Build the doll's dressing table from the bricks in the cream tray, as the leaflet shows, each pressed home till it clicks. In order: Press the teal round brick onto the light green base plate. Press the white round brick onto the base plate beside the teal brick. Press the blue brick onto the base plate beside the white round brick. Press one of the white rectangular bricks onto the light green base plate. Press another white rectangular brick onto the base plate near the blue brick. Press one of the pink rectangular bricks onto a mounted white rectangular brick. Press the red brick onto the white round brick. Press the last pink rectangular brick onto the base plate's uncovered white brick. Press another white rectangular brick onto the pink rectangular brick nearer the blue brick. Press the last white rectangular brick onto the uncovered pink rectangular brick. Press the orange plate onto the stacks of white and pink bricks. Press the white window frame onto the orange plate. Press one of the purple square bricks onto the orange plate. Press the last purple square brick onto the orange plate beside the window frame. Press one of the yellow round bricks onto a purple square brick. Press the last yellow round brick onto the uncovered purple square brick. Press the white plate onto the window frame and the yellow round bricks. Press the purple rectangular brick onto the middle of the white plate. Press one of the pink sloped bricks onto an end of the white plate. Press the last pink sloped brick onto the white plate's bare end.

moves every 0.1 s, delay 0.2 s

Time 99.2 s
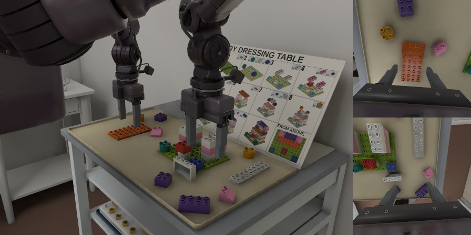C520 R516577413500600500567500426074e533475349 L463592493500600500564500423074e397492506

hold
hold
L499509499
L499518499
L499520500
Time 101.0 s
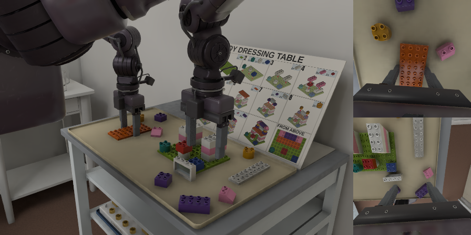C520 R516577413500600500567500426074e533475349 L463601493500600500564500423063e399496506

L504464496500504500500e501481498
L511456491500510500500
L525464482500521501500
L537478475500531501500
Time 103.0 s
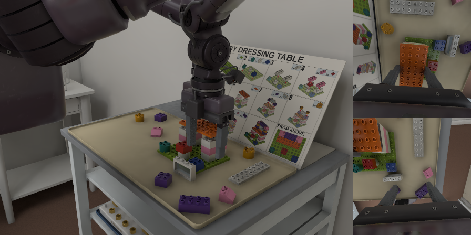C520 R516577413500600500567500426074e533475349 L518582458500600500422500438063e450483474

hold
hold
L498499501
L497499501
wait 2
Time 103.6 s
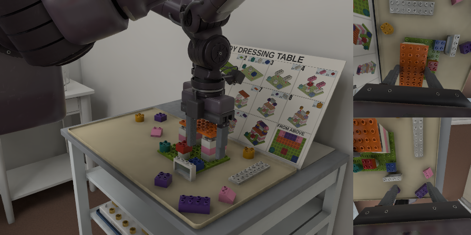C520 R516577413500600500567500426074e533475348 L518582458500600500422500438063e450483474

hold
L498502500
L498504500
L498504500
L498503500
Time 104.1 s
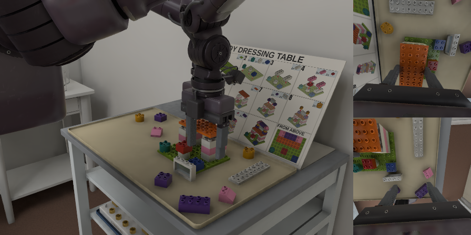C520 R516577413500600500567500426074e533475349 L518582458500600500422500438063e450483474

L498502500
L498502500
L498503500
L498504500
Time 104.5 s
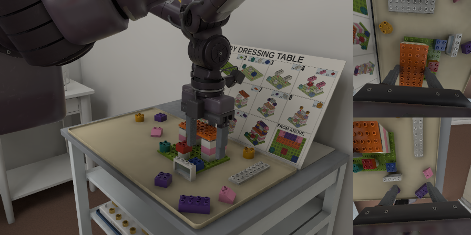C520 R516577413500600500567500426074e533475349 L518584458500600500422500438063e450484474

L498506500
L498507500
hold
hold
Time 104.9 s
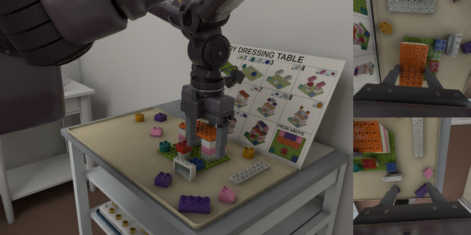C520 R516577412500600500567500426074e533475349 L518584458500600500422500438063e450484474

L498505500
L498504500
L498503500
hold
hold
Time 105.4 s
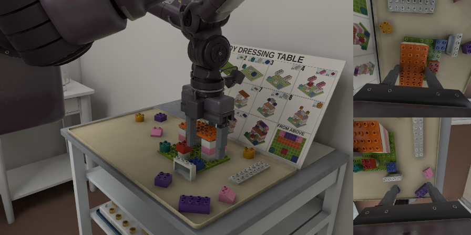C520 R516577412500600500567500426074e533475349 L518584458500600500422500438063e450484474

L499499500500500500500
hold
hold
hold
L498499500500500500514
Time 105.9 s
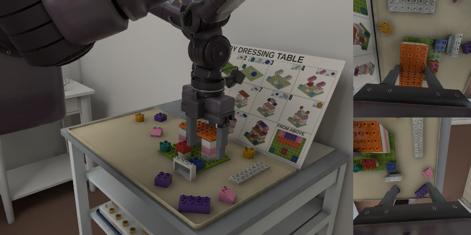C520 R516577413500600500567500426074e533475349 L518584458500600500421500438063e450484474

L498499500500500500510
hold
hold
hold
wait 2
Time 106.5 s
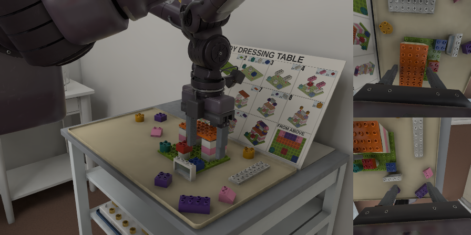C520 R516577413500600500567500426074e533475348 L518584458500600500421500438073e450484474

L498494500500499500500
L498487500500496500500
L498487500500482500500
L498493500500465500500
L498498501500455500500
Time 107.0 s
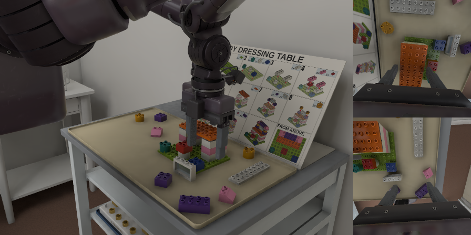C520 R516577413500600500567500426074e533475348 L518582458500600500423500436073e450483475

L498500500500453500500e502513502
L499500500500452500500e502503498
L499499500500451500500
L498499500500453500500e501502499
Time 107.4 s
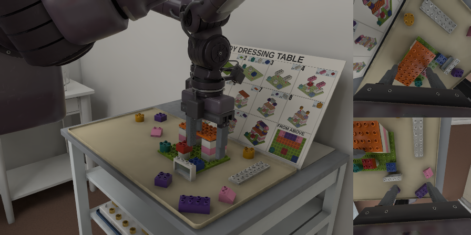C520 R516577413500600500567500426074e533475349 L517580458500600500475500403073e449487477

L498500500500457500500
L498502500500466500500
L498505500500477500500
L499507500500488499500e502505499
